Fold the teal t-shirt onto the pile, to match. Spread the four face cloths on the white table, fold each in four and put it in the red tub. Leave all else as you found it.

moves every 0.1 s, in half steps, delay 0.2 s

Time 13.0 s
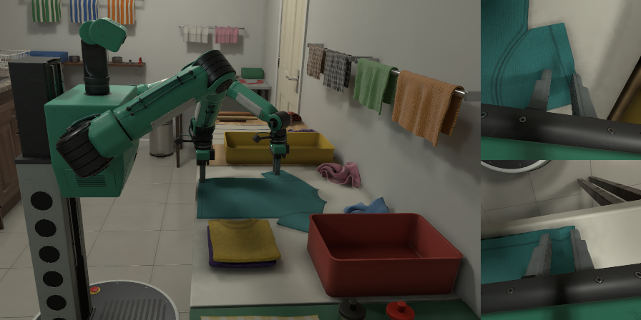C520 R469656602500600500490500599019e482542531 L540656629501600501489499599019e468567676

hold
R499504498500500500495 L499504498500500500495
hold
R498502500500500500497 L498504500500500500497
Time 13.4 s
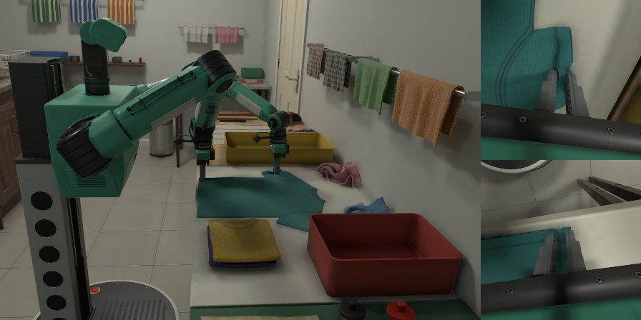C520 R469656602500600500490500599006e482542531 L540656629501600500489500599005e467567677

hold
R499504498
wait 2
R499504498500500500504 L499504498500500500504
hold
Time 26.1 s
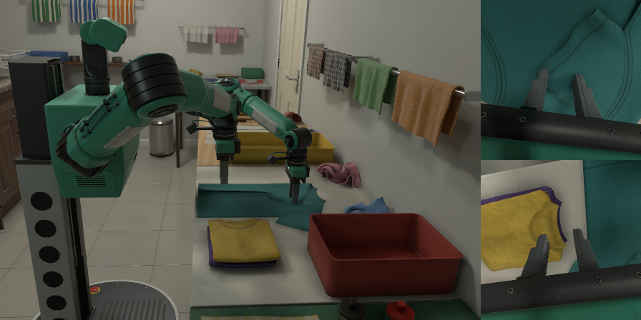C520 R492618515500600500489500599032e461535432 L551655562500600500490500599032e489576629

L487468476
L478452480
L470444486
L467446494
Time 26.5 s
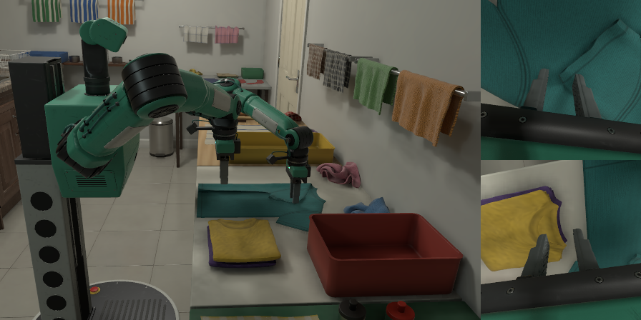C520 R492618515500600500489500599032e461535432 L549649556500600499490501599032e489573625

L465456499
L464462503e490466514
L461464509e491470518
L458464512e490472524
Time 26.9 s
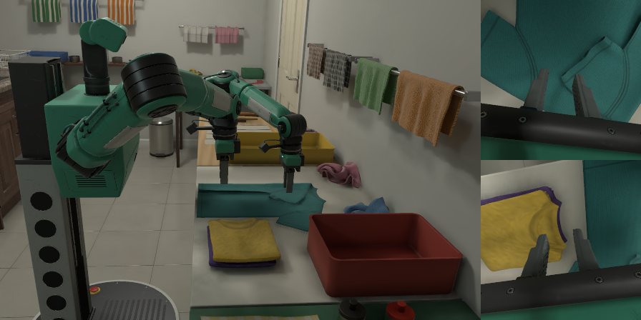C520 R492618516500600500489500599032e461535432 L542639555501600499490501599032e487565629

L454466517e488474530
L449470520
L448474524
L450478526
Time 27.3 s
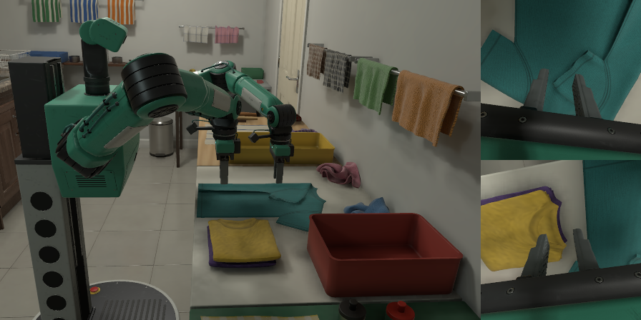C520 R492618515500600500489500599032e461535432 L532632558501600499490501599032e484558636

L456482526
L465486524
L475492516
hold
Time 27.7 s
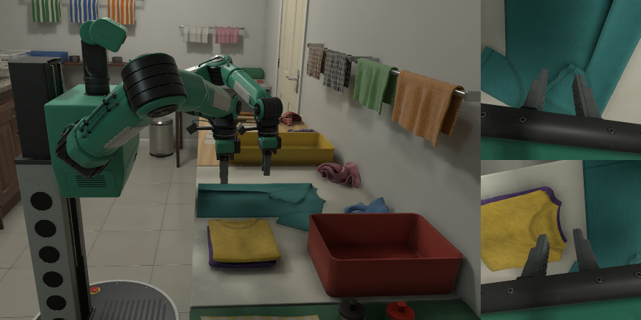C520 R492618516500600500489500599032e461535432 L524629563501600499490501599032e480554644

L497498503
hold
L498498501
R506498500 L485498500
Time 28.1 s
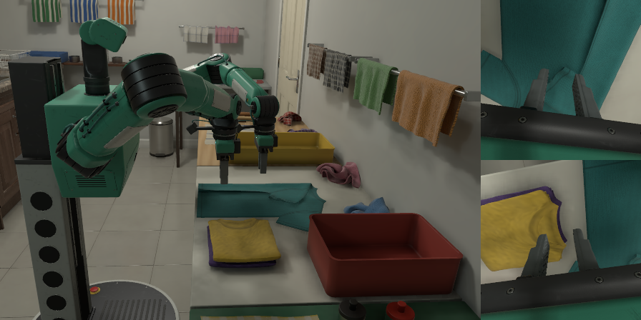C520 R492618515500600500489500599032e461535432 L522628564500600499490501599032e480554645

R522498495 L468500498
R542500490e520530493 L445500496
R557504488e528538497 L425502493
R571508487e528530505 L413502492502500500500
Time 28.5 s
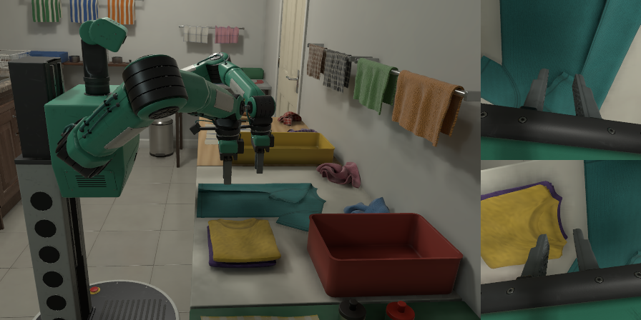C520 R497618514500600500489500599032e463538432 L516629563500600499490501599032e479553647

R577510489e529520516 L409504493e489480503
R580512494e533516523 L413506494e491482502
R581516500498502500500e538516530 L420508496e494488500
R581520506e540516537 L430510490e500492492
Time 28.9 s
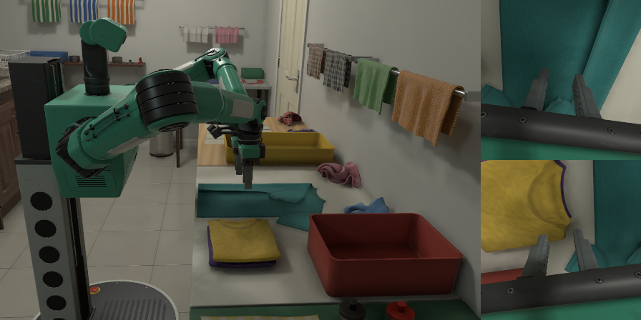C520 R513621512500600500489500599032e468543434 L498630561501600500490500599032e476548648

R582524511e543518540 L439512480
R582528517500500498500e546522545 L446514461
R581534521e549528552 L453518443
R578540524e550532554 L460524430
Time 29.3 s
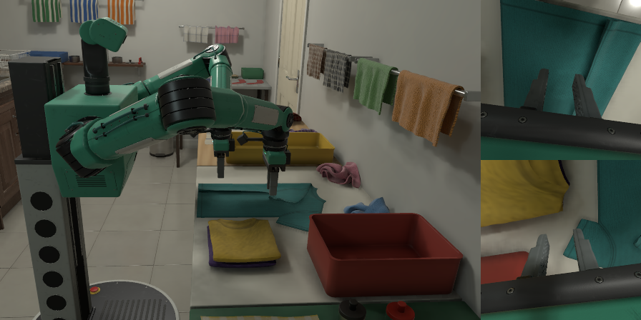C520 R531626514499600500490500600032e477547442 L485633556500600500490500599032e477546643

R572548525e548536554 L465528425
R558552523e542538548 L472532431
R541556519e534540538 L479538445
R528552513e526536527 L484542459
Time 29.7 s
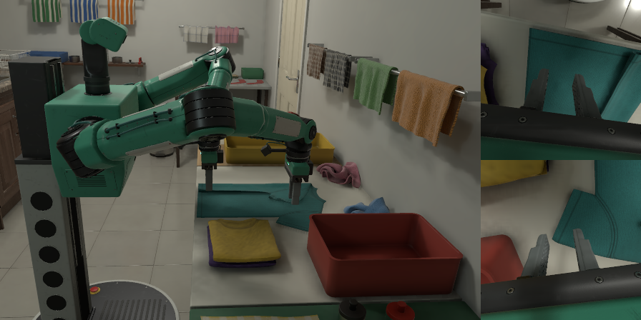C520 R546637518499600500490500600032e487554453 L478639541500600501490499599032e481548626

R516544510e520530519 L490538473
R506530508e513520514 L493528486
R501514504e506510508 L497512495
hold
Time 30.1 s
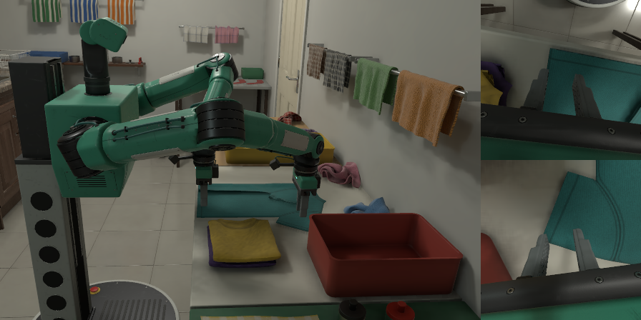C520 R551647520500600499490501600032e491560457 L476647534500600501490499599032e483552618

hold
hold
hold
R498502501 L495504503
R498508500 L493510502
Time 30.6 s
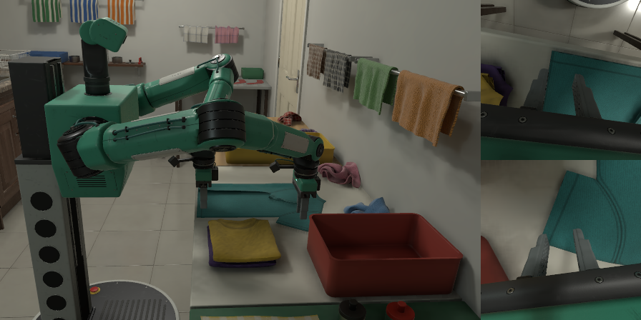C520 R551647520500600500490500600032e491560457 L476647534500600500490500599032e483552618

R500516500 L493516504
R500520500502500500500 L493520504
R500522500 L490524506
R500522500 L491522504
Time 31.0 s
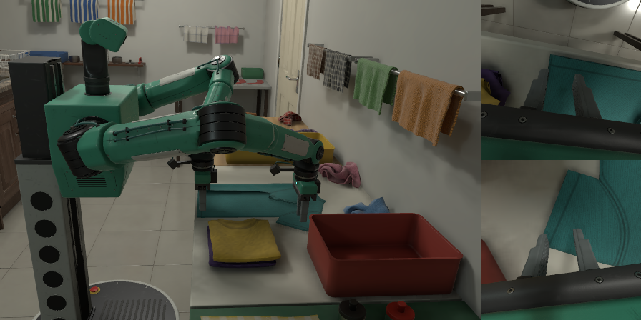C520 R551651520500600500490500600032e492562457 L475651534500600500490500599032e484554617

R500518500 L493518504
R500512502 L493512504
L495506503
R498500501
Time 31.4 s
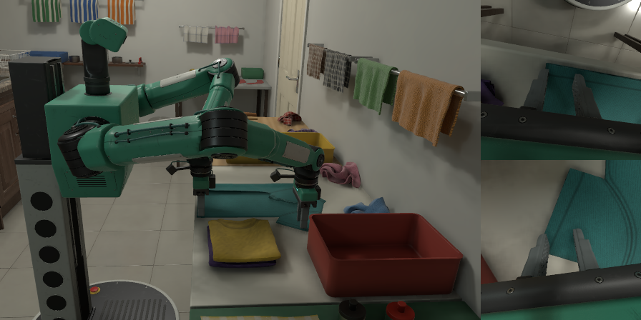C520 R552655519500600500490500600032e492564457 L473655535500600500490500599032e485556616

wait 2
R498500501 L498500501
R498502501 L498502501
R498504501 L498504501
R498504501 L498504501
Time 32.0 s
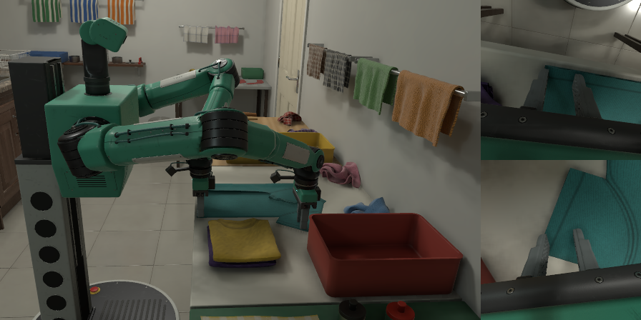C520 R552655519500600500490500600032e492565457 L473655535500600500490500599032e485556616

R498504501 L498504501
R498506501 L498504501500500502500
hold
hold
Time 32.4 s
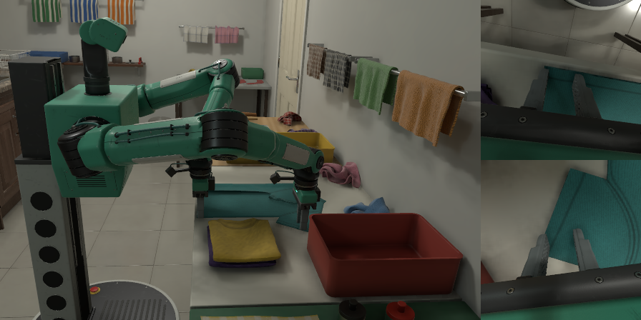C520 R552656519500600500490500600032e493565457 L473656535500600500490500599032e485557616

R498504501
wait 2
R498504501500498500493 L498504501498500500493
hold
R498504501502500500493 L500502502498500500493
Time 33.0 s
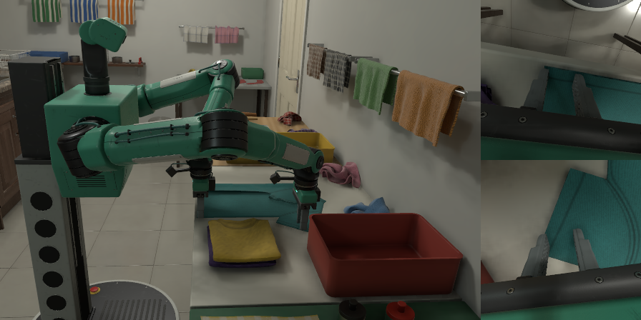C520 R552656519500600500490500599032e493565457 L473656535500600500490500599030e485557616

L500504502500500500500
R498504500500500500493 L500504500500500500493
hold
R498504501500500500495 L498502501498500500496
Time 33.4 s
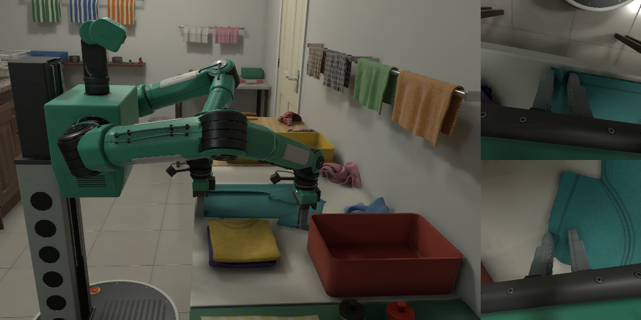C520 R552656519500600500490500599013e493565457 L473656535500600500490500599011e485557616

hold
R498504501500500500497 L498504501500500500497
hold
hold
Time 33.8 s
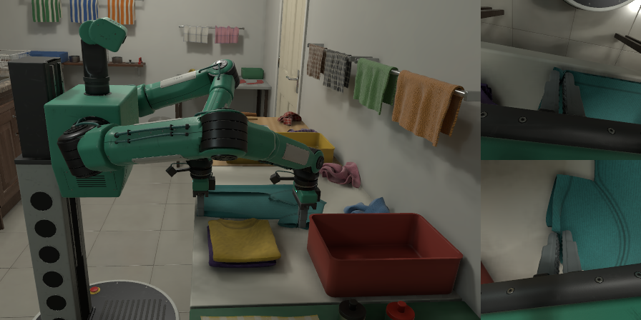C520 R552656519500600500489500599002e493565457 L473656535500600500490500599003e485557616

hold
hold
R498504501500500500504 L498504501500500500504
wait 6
R499494506498500501500 L498500501496500499500
R498482510496500501500 L499494504494500499500
R497468518492500500500 L498488508490500499500
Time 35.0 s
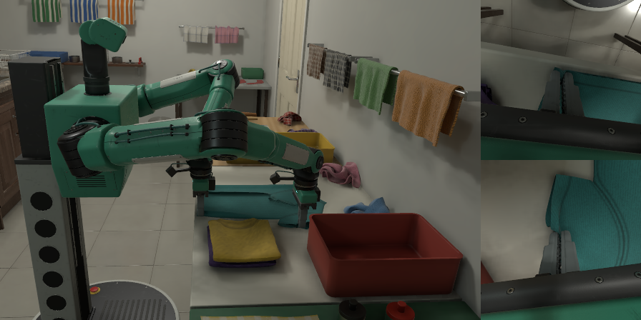C520 R552656520500600500489500599003e493565458 L473656535500600499490501599004e485557617

R496456524488500499500 L496484507488500499500
R495452530486500498500 L496482509486500497500
R494454533486500498500 L497482512486500497500
R493460537486500498500 L497484512486500498500
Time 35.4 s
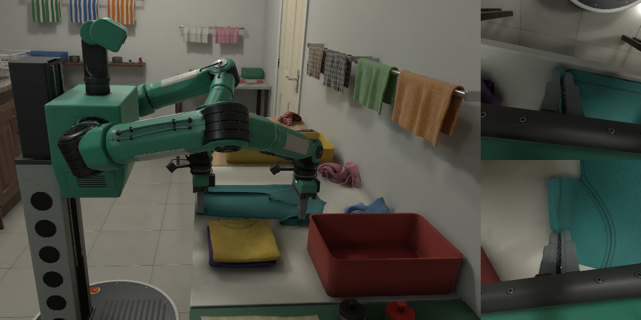C520 R552648524500600492490508599003e493560464 L473653536501600491490509599004e484556623

R494462540486500498500 L499486512486500498500
R493464544486500498500 L498486516486500498500
R494464548486500498500e506480567 L496486517486500498500
R493468552486500498500e505484571 L496488517488502499500
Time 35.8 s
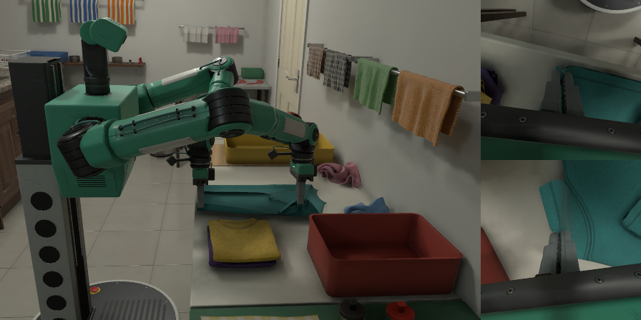C520 R551640532501598482490518598003e494555474 L473650539502598481490519598004e483556632

R492474554486500498500e505492571 L496492517488502499500
R492482554486500498500e505500571 L497494518486500498500
R493488552486500498500e504504573 L496496517485500500500
R491500553486500498500 L496498517485500500500
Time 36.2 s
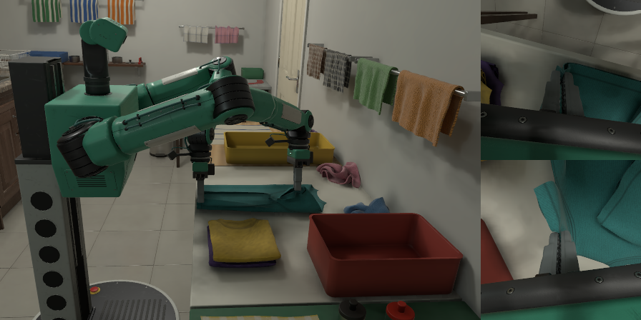C520 R550634544502596472490528595002e495552489 L473648543503596472491528595004e482557642

R491508553486500498500 L496500517484500498500
R492516554486500498500 L497502518484500498500
R493520552484500498500 L497502518484500498500e486518546
R493524550484500498500 L496502516486500498500
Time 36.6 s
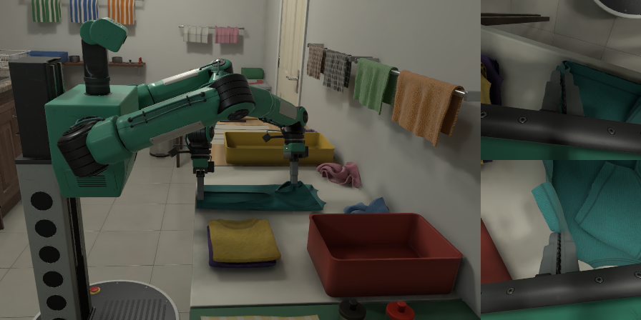C520 R548636555503592462490538592002e495554505 L472648546504592461491539592004e479561652

R492528548486500497500 L497502514486500498500
R493530544486500497500e501556562 L497504514486500498500
R494532540486500498500e501566560 L497506512486500498500
R493534535488500499500e500566558 L496506509486500498500
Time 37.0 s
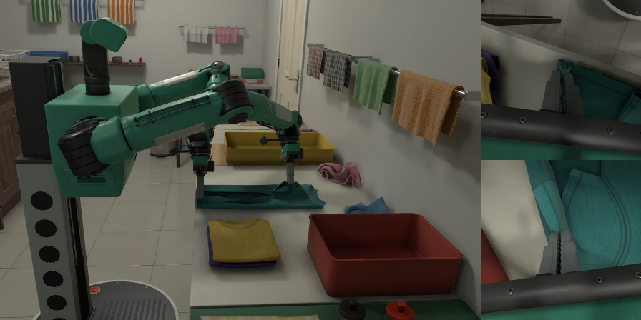C520 R547641566504587452491548587002e495563520 L472649550505587452491549587004e477565661

R494534532488498497500e495562550 L496506509488500499500
R494530523490498498500 L496504507490500499500
R496522516494500499500 L497504503
R499510506 L500502500496500499500
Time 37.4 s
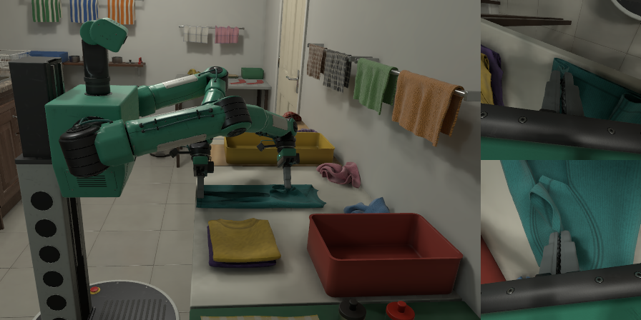C520 R546649573505583444491556582002e494574530 L471651552506583444491556582004e474570669

R498502500498500500500 L499500498
hold
hold
hold
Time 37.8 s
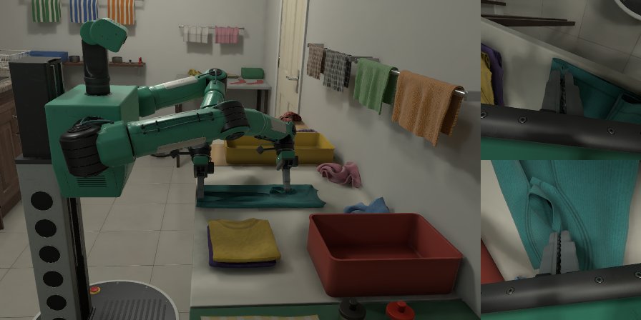C520 R546650574506582443492558581002e493576532 L472651553506582442492558581004e473572670

hold
R499498496 L499498496
R498498493 L498498493
hold
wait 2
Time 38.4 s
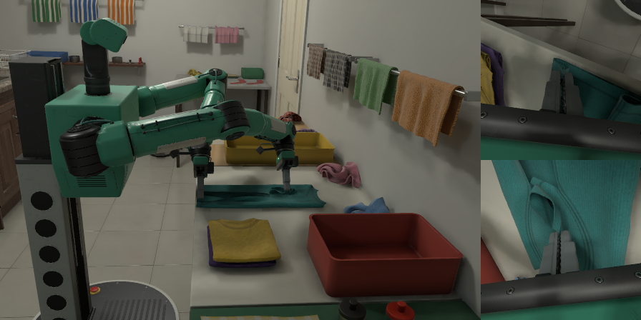C520 R546650574506582443492558581002e493576532 L472651552506582442492558581004e474572670

hold
R499498498 L499500498
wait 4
R499498498502500500540 L498498500502500500536
R499498498506500501540 L498498500506500500500
R499496496512500501540 L497498497513500499500
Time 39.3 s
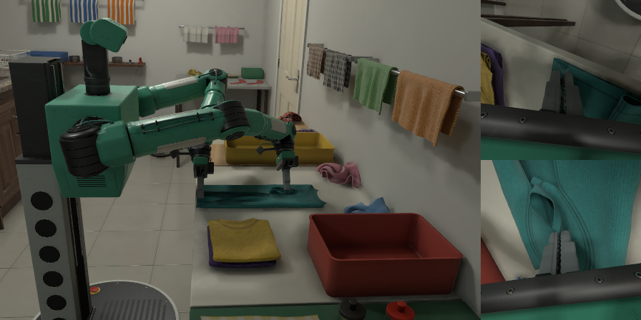C520 R547650574505582443492557582005e494576531 L472651552506582443491557581004e474572669

R499496496518500501520 L497498497518500501500
R497496495524500502500 L499498498524500502500e515454450
R499496498528500503500 L499500498528500503500
R499496498530500504500 L499500498530500504500
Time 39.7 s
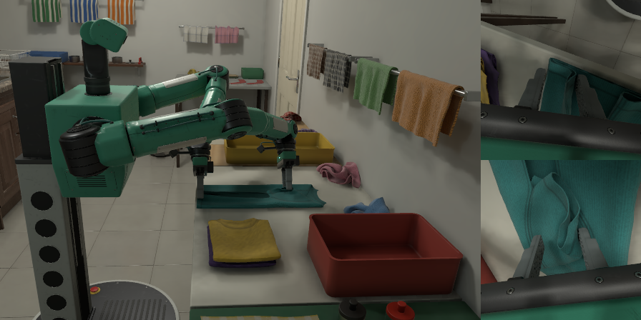C520 R547650573504588453491547588046e496573524 L471651552505588453491547588040e476565662

R500498500532500504500 L498500500532500504500
R500500500532500502500 L498500500532500502500
R500502500531500502500 L498506500531500502500
R501506502530500504500 L498510501531500502500
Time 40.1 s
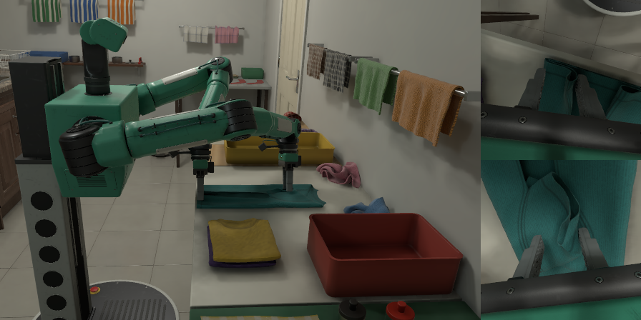C520 R547650573502597475490526596046e499571511 L471651552503597475490526596040e479556649

R503510505532500504500 L499510506531500502500
R502510507530500504500 L498510508530500504500
R500506516518500501500 L496506516520498503500e502490469
R498502532508500500500 L495504528
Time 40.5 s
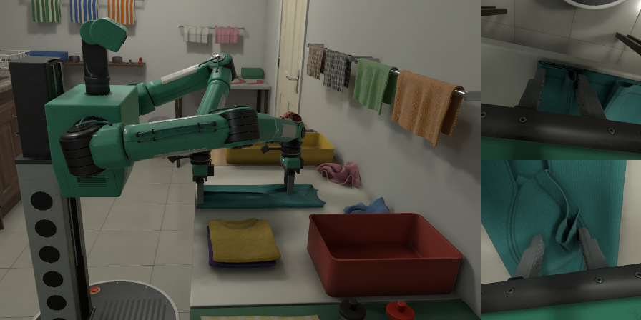C520 R548653574500600497490503599046e501574499 L471654553500600497490503599040e482553635

R495500552 L495500544502500499500
R496500565 L492500554
R495500567 L493496552
R495496561500502500500 L493494550
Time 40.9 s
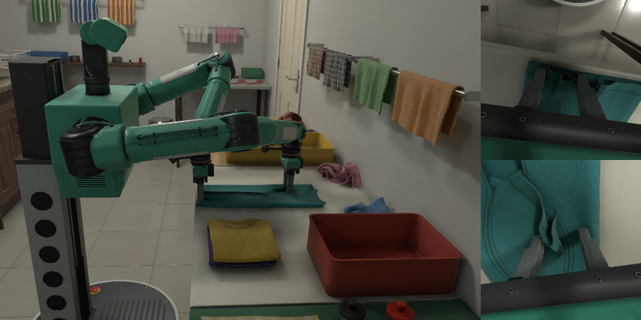C520 R548653584500600500489500599046e501577506 L471654561500600501490499599040e480551640

R498490539500504500500 L495488544500496500500e481490551
R502486517500508500500 L498480541500492500500e476484545
R508474502502512499500 L502470533500488500500
R509462496502514499500 L505462530500484500500
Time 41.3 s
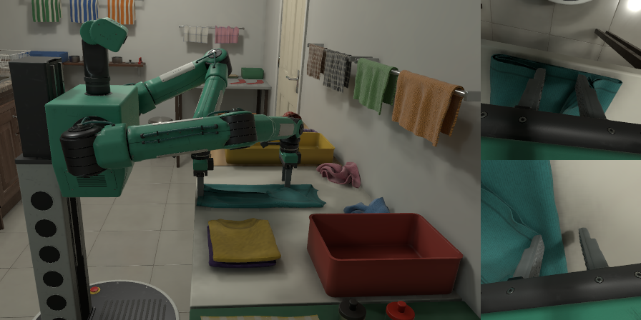C520 R548652593499600500493500600046e499578516 L470652571500600500487500599040e475549650

R513452491500516500500 L508454525500484500500
R514450487500514500500 L509452521500486500500
R512456486500510500500e495476503 L509458515502490500500
R510464486500508500500e497480505 L506466508502492500500
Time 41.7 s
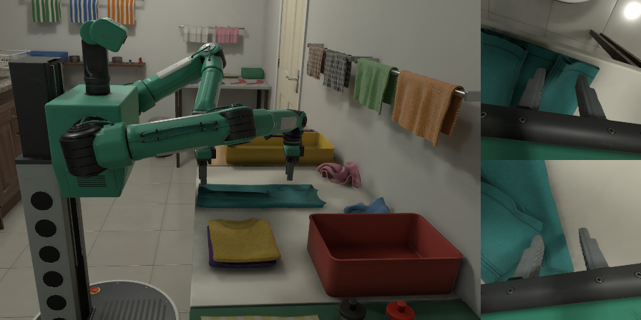C520 R551643592500600501504499600046e499574515 L472643577500600500476500597040e469545660

R504478491e500496506 L504480501
hold
hold
hold
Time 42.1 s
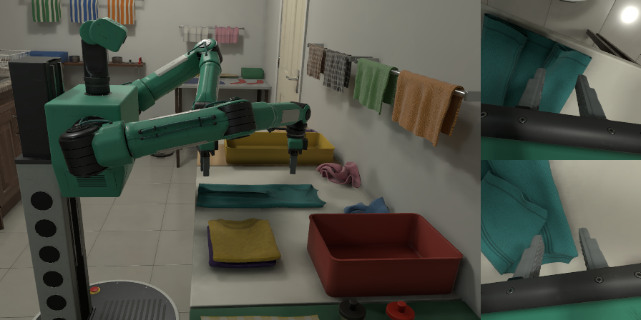C520 R552638590500600500507500600046e498571515 L473638579500600501473499596040e467542661

R499494487502506500500 L505492512498494500504
R502490476504512501500 L514484526496488501500
R506486462505518503500 L523476539494482500500
R506486454507524504500 L532472545491476502500e458506561
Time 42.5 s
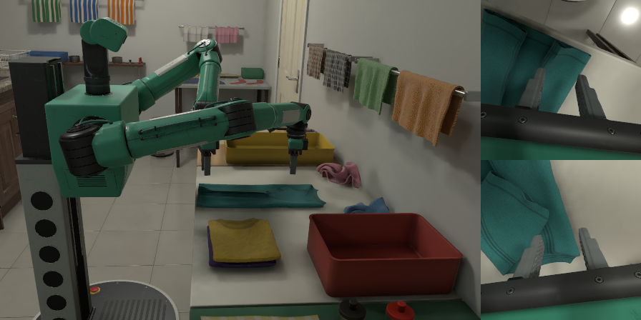C520 R553638588499600502511498599046e499571512 L474637581500600499469501595044e464543666

R509486447509528504500 L539470549491472502500
R508486444509530504500 L544470546491470504500
R509488447509530506500 L548474545491470504500
R508490451509530506500 L550478540491470502500
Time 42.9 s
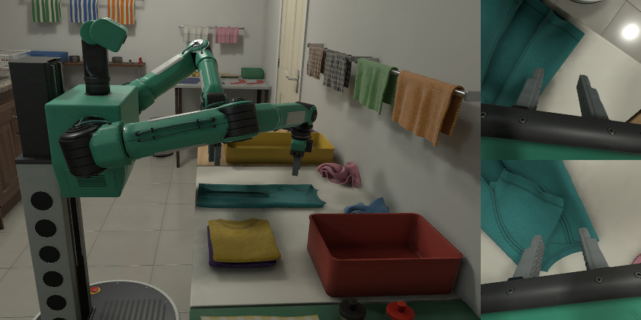C520 R555635578497600508531493595046e500569500 L483631592499600492451506587044e455545679

R510492453509530504500 L553482536489470501500
R509492457509530504500 L552484530489470501500e484514523
R510494459509530506500 L557488527491470504500e492512515
R509496463509530506500 L559490521491470504500e500512508
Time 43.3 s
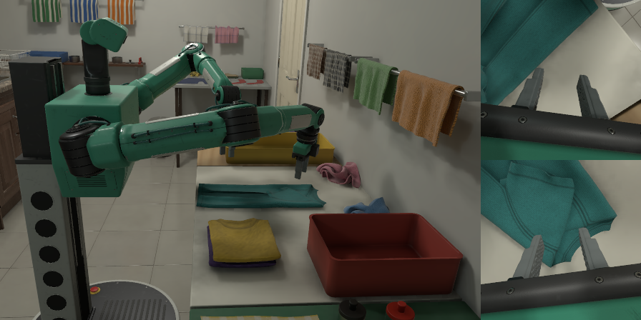C520 R557634568496599515551489585046e500568488 L494628600499599484432511573044e449549687

R508498469509530504500 L560492517489470501500e505516503
R507496473509530504500 L561492513489470501500e508512500
R508496477509530506500 L562496509491470504500
R509498482509530506500 L564498506491470504500
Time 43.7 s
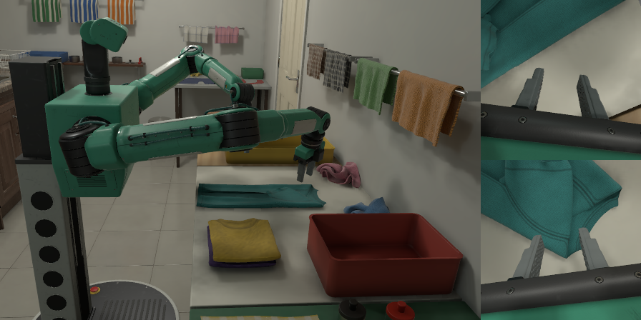C520 R559633562497597523569486571046e499569480 L507626604501597476418514555044e449551688

R510502486508528508500e499506489 L568502501490472506500
R509504488508526510500 L571508495492474508500
R509506488508526510500 L575514490492474508500
R509510488508528510500 L576518484492472508500e547518460
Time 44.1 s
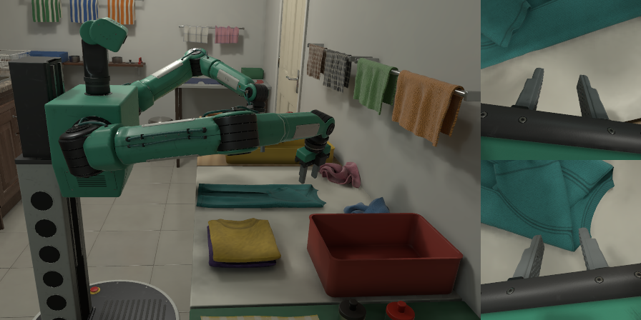C520 R561634559496596529583487554046e499569476 L522627605502596470407513536044e455554685

R509514488508528510500 L578522477492472508500e551520453
R509516490507526512500 L582526471490472508500e557528446
R510518492508526510500 L585532468490474508500
R510518494508526510500 L587534464492474506500
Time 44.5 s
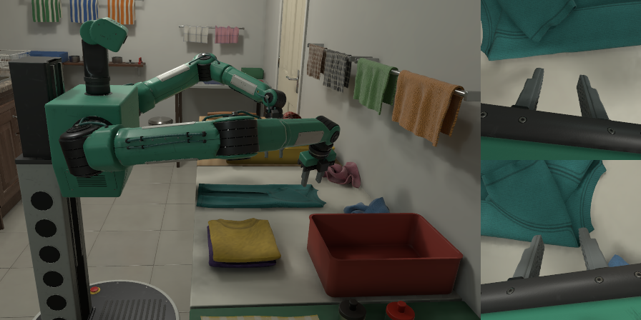C520 R564637556495594535593492535046e499572474 L539632601502594465401508515044e465559676

R508520494506526510500 L582534461492474506500
R509518496506524510500 L576534462492476506500
R506514500504518507500 L562530468493480504500
R504510501503512505500 L546522474495486503500
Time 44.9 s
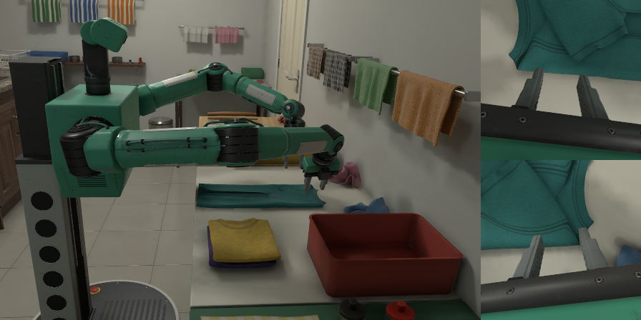C520 R566642555495591540599498516046e499576473 L557640594503591460400502496044e477568663

R500504500501506502500 L522508485
hold
hold
L498498501
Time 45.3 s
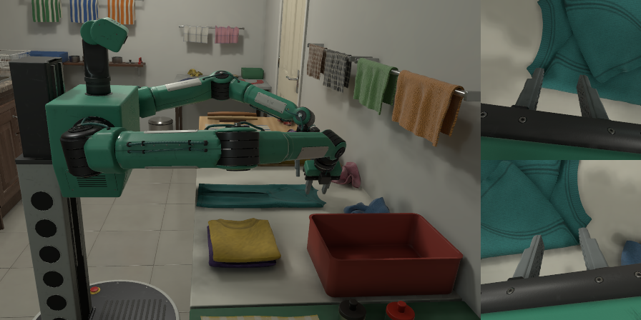C520 R567643555495591542599500510046e500577473 L564643590504591458400500490044e480572657

hold
hold
R498498501
R497498503 L498498501
hold
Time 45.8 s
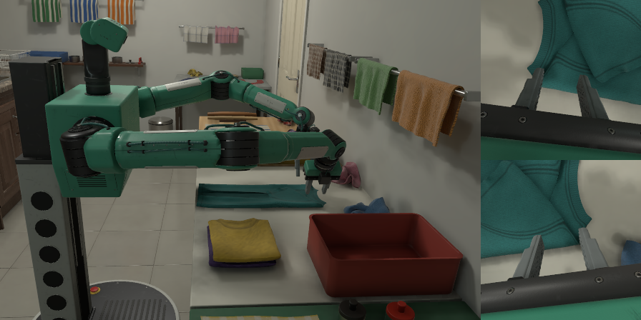C520 R567643555495591542599500511046e500577473 L564643590504591458400500490044e480572657

hold
hold
R496504499 L498504500
R494512499 L496512499
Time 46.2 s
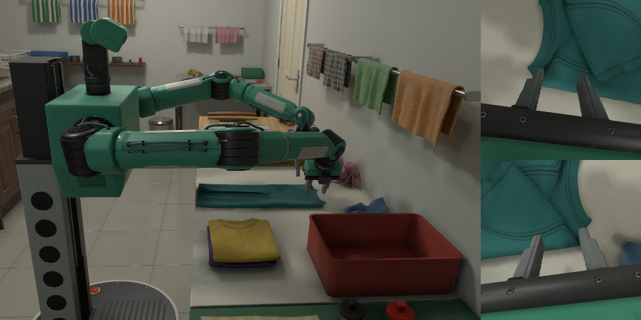C520 R567643556495591542599500511046e500577473 L564643590505591458400500490044e480572657

R494522499500502500500 L497522497500498500500
R494526500 L497526497
R491528502 L495530497
R492528500 L497528497
